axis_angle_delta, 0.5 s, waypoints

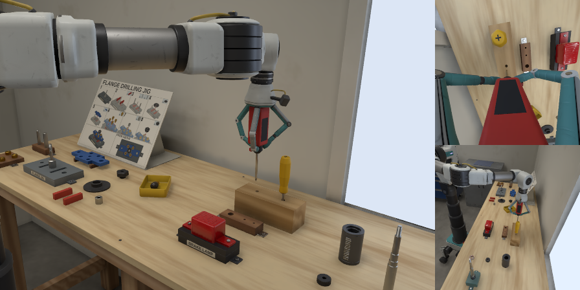R 689 -92 178, -1 0 -100, -90 44 1, 26, tips 0 -19 167, 18 9 168, -17 9 167. Base. Camera -67 -851 567, 60 74 -32, 78 -62 2

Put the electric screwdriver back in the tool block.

position: 0.4 0.1 -1.0; rotation: 0.30 -0.83 -0.47 1.0; gripper: 1.1; thumb: 0.0 1.5 -1.0; index: -1.8 -1.0 -1.2; middle: 1.8 -0.9 -1.1
base: 0.0 0.0 0.0
